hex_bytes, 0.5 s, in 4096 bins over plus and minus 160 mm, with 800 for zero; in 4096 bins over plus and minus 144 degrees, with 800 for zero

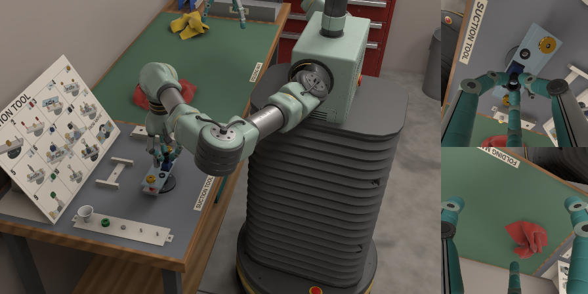R 22 725 1620, 0 100 0, -36 0 -93, 142, tips 0 -82 147, 71 41 147, -71 41 147. L -152 869 1055, 0 100 0, -72 0 -69, 17, tips 0 15 147, 15 -9 147, -15 -8 146. Base. Camera 1784, 0 63 78, 100 0 0

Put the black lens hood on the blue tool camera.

8008008008008008000008008008008008008008008008007FC81C898800800800FCE800800800800800800800800800800800800
